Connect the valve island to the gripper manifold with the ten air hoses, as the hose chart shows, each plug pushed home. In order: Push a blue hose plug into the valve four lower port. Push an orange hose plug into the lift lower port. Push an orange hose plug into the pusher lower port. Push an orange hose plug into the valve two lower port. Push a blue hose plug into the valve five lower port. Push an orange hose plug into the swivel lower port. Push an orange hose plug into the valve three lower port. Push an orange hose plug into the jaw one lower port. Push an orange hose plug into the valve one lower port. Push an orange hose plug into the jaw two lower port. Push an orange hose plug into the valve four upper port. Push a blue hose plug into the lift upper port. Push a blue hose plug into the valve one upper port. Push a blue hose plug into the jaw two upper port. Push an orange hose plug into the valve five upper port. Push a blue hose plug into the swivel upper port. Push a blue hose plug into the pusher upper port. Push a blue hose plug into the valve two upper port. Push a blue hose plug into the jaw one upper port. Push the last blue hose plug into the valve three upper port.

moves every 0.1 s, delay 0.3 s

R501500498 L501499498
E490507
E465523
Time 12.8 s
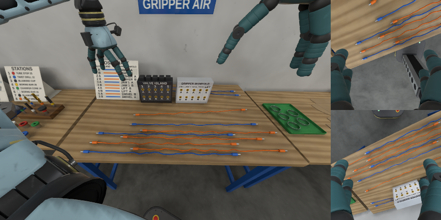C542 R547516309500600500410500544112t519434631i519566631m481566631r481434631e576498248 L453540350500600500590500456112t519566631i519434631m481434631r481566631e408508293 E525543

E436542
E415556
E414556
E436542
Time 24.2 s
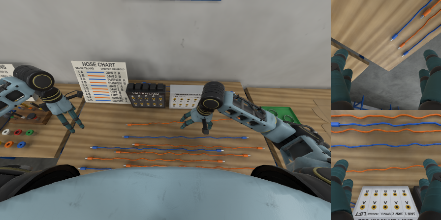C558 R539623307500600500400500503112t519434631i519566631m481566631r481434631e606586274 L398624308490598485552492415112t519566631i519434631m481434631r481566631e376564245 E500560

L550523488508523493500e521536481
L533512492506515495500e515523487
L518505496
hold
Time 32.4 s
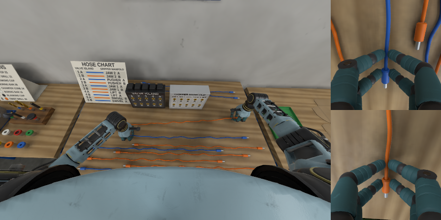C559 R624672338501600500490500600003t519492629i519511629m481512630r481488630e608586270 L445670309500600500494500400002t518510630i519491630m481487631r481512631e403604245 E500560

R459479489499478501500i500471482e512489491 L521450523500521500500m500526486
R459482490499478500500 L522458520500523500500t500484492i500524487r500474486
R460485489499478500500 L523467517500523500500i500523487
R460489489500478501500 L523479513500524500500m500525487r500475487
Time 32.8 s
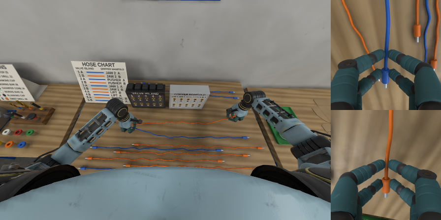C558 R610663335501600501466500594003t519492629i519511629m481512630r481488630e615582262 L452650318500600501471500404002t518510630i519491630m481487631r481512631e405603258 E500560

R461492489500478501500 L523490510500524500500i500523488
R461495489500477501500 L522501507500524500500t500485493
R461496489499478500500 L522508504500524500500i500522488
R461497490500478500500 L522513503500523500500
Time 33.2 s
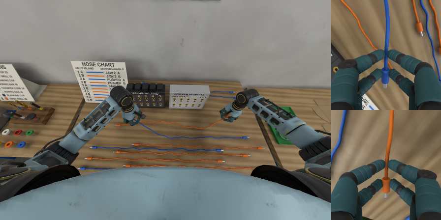C558 R597659332501600501443500582003t519492629i519511629m481512630r481488630e616580261 L460642323500600500446500416003t519510630i519491630m481487631r481512631e409601268 E500560

R461497490500478500500 L522515502500523500500m500524488r500476487
R462497491500478500500 L522516502501524500500
R462497491500478500500 L521516502501524499500r500476488
R462497491500478500500 L521516502501524499500
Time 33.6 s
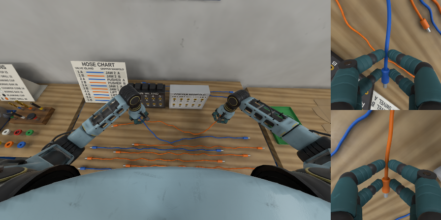C558 R586658329501600501426500568003t519492629i519511629m481512630r481488630e616581261 L467644324499600500428500431003t519510630i519491630m481487631r481512631e412601271 E500560

R462497491500478500500 L521516503500524499500
R463497493500478500500 L521516503500524500500i500521489
R466499496500479500500 L520516505501524500500
R474503506500479500500 L516517512501523500500m500523488
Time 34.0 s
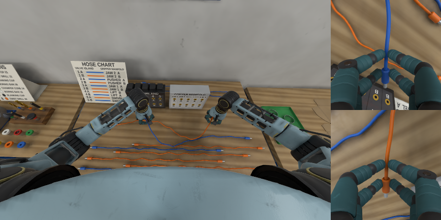C558 R572657327501600502410500544003t519492629i519511629m481512630r481488630e613584263 L475651325499600501410500456003t519510630i519491630m481487631r481512631e417601276 E500560

R482508516500479501500 L511518520501523499500t500486493
R491512528500479501500 L505519530500523499500
R497515535500481500500 L501518537500521499500
R500512536500487500500 L499514538501516500500
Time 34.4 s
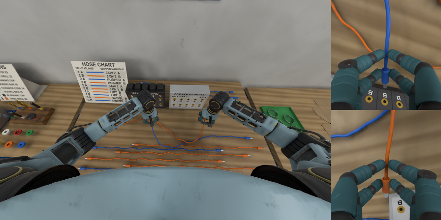C558 R563658328501600502402500521003t519492629i519511629m481512630r481488630e609587268 L481657329499600501402500482003t519510630i519491630m481487631r481512631e422601280 E500560

R501508531501492500500 L499509534501510500500t500485493
R500503519 L499504522m500524488
R500500509 L499501511
R500499502 L499499503
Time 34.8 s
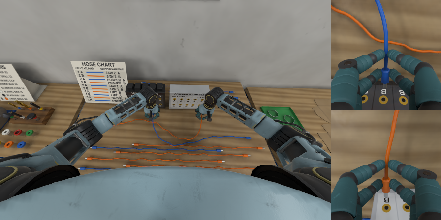C559 R563662339500600501400500504003t519492629i519511629m481512630r481488630e602589275 L482662341500600500400500502002t519510630i519491630m481487631r481512631e428597286 E500560

Lm500523488
Rm500468480 Lt500486493
hold
hold
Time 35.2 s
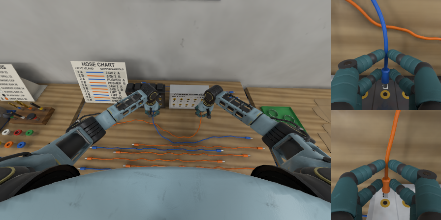C559 R563662342500600502400500502003t519492629i519511629m481512630r481488630e600589276 L481662344500600501400500503002t519510630i519491630m481487631r481512631e430597288 E500560

hold
hold
R500499498
hold
Lm500524488
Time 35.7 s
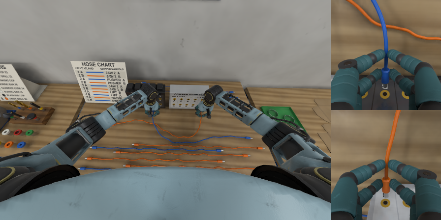C559 R563662342500600502400500502003t519492629i519511629m481512630r481488630e600589276 L481662344500600501400500503002t519510630i519491630m481487631r481512631e430597288 E500560

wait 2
R500499504 L500500506500499500500
R501499509500499500500 L501500512500498500500
R501499510 L501500513
R501499508 L501500510
R500499506 L500499507
R500498505 L500499505
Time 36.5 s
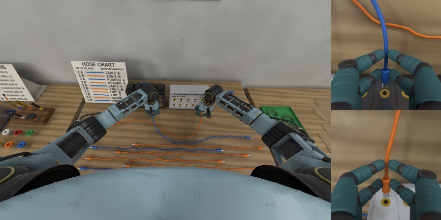C558 R563662344500600502400500502003t519492629i519511629m481512630r481488630e599589278 L482663347500600501400500502002t519510630i519491630m481487631r481512631e432596289 E500560

R499499505 L500499505
R499499505 L500499505
R499499505 L499499506
R500499505 L499499505
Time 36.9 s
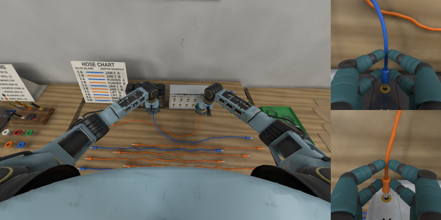C559 R564662346500600502400500502003t519492629i519511629m481512630r481488630e598589278 L482663349500600501400500501002t519510630i519491630m481487631r481512631e433595290 E500560

hold
R500499502 L500499502
hold
hold
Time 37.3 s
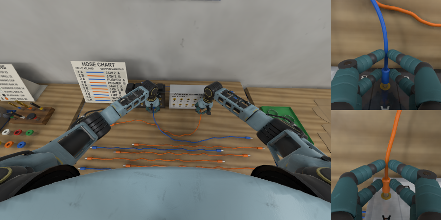C559 R564662348500600502400500502003t519492629i519511629m481512630r481488630e597589280 L482663351500600501400500501002t519510630i519491630m481487631r481512631e435594291 E500560

hold
hold
hold
R500499503500501500500 L499500503499500500500
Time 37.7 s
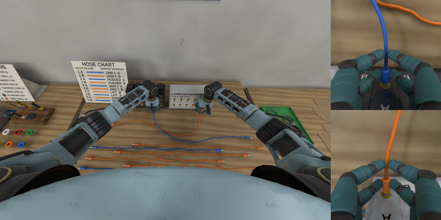C558 R564662349500600502400500501003t519492629i519511629m481512630r481488630e597589281 L482663352500600501400500501002t519510630i519491630m481487631r481512631e436594292 E500560

R500498506 L500499506498501500500
R500498511500502500500 L500499512
R500499515 L500499515
R500499515 L500499516499500499500
R500499515 L500500514
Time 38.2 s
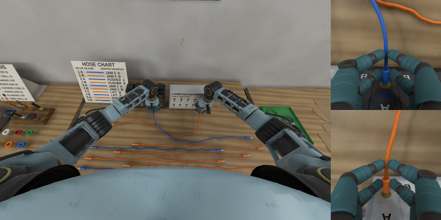C558 R564662350500600502400500502003t519492629i519511629m481512630r481488630e595589282 L482663353500600499400500502002t519510630i519491630m481487631r481512631e438592294 E500560

L500500512500500500500m500523488
R501499512 L500501510
R500499506 L500501504
R500499500r500531481 L500501498
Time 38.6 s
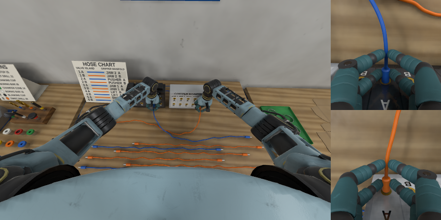C558 R564662354500600501400500503003t519492629i519511629m481512630r481488630e593589287 L482662357500600498400500502002t519510630i519491630m481488631r481512631e442590298 E500560

R500499498 L500501497
R500499499
Rt500518489i500472483
hold
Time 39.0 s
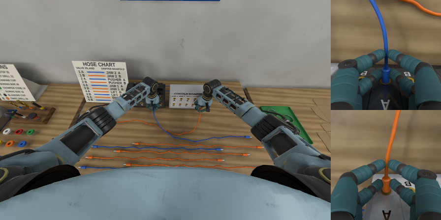C558 R564662352500600501400500503003t519492629i519511629m481512630r481488630e594589284 L482662355500600498400500502002t519510630i519491630m481488631r481512631e439592295 E500560

hold
Rt500519489i500471482m500467479r500532480
hold
R500499504
R500498508m500466479
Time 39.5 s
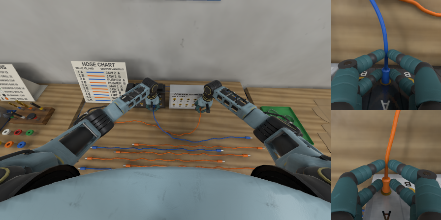C558 R564662350500600501400500503003t519492629i519510629m481512630r481488630e595589282 L482662354500600498400500502002t519510630i519491630m481488631r481512631e439592294 E500560

R501498510
R501498510
L500500499
R500498506
R500498502
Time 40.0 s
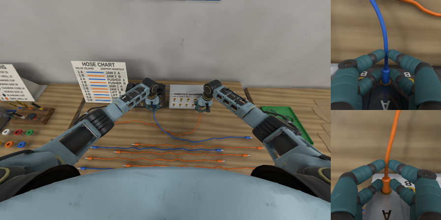C558 R564662352500600501400500503003t519492629i519510629m481512631r481489630e594589283 L482662354500600499400500502002t519510630i519491630m481488631r481512631e439592294 E500560

R500498497
R500498496
R500498497
hold
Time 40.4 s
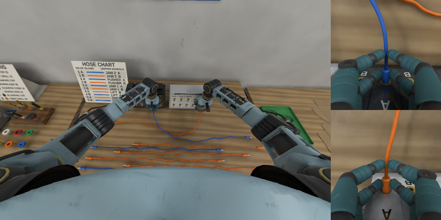C558 R564662352500600501400500503003t519492629i519510629m481512631r481489630e593589284 L482662355500600499400500502002t519510630i519491630m481488631r481512631e439592294 E500560

Rm500467479
hold
hold
Rt500517491i500474485m500470482r500529483 Lt500488494i500518490m500520490r500478489
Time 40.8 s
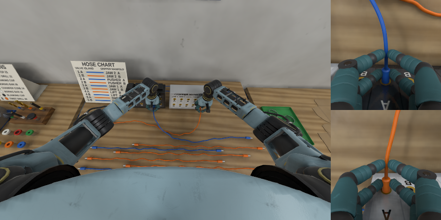C559 R564662351500600502400500503003t519492629i519510629m481512631r481488630e595589282 L482662354500600498400500502002t519510630i519491630m481488631r481512631e438592293 E500560

Rt500506496i500486493m500483491r500516492 Lt500496498i500507496m500510496r500489495
Rt500494501i500502500m500500499r500499499 Lt500506500i500494500m500498499r500502499
Rt500489502i500509502m500506501r500493501 Lt500509501i500490501m500493500r500507500
Rt500489502i500510502m500507500r500492501 Lt500510501i500489501m500493500r500507500
Rt500493501m500506500 Lt500505501i500493501
Rt500498500i500503501m500503500r500497500 Li500497500m500498500r500502500
Rm500500501
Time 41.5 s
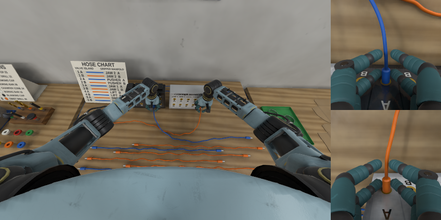C559 R564662351500600502400500503018t519482631i519516630m481517631r481483631e595589282 L482663354500600498400500502018t519518631i519483631m481483631r481518631e438592293 E500560

Rt500501500m500499500
Lr500499500
R499495497 L499495497
R499487493 L499487494
R500480485500503500500 L498480486500496500500
R500476474500510500500 L497477475501490500500
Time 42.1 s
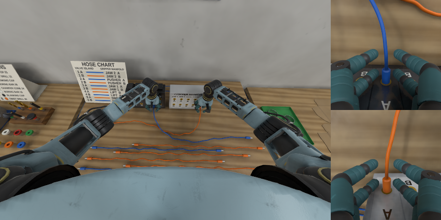C559 R564662351500600502400500503022t519481631i519519631m481519631r481480631e595589281 L482662354500600498400500502023t519519631i519481631m481480631r481519631e438592293 E500560

R503478465499516500500 L496479465501484500500
R505481459499521500500 L495482459501480500500
R511486458498524500500 L494486458500477500500
R519491459498525500500 L493491460500476500500
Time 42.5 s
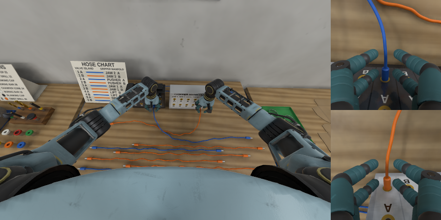C559 R564657347500600502400500507022t519481631i519519631m481519631r481480631e599588278 L482657350500600499400500498023t519519631i519481631m481480631r481519631e434593291 E500560

R529496462499525500500e529484470 L492495463499475500500
R538500465499525500500 L491500467499475500500
R545503467499526500500 L491503469499475500500
R548504469499526501500 L490505471499475500500
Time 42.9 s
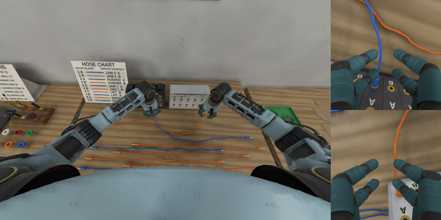C558 R568652333501600501406500535022t519481631i519519631m481519631r481480631e611585267 L480652336500600501404500471023t519519631i519481631m481481631r481519631e424599282 E500560

R550505470499525500500 L490505472500475500500
R551505470500525500500 L489505472500475500500
R551505470500525500500r500501500 L489506473500475500500
R551505471500525500500 L489506473500475500500
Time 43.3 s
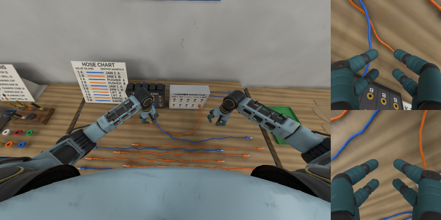C558 R580653323500600501418500558022t519481631i519519631m481519631r481480631e618579259 L477653327500600500414500448023t519519631i519481631m481481631r481519631e420602276 E500560

R551505471500525500500 L488506473500476500500
R551505472500525500500 L488506473499476500500
R551505472500525500500 L488506474499476500500e489504477
R552505472499525499500 L488506474500475500500
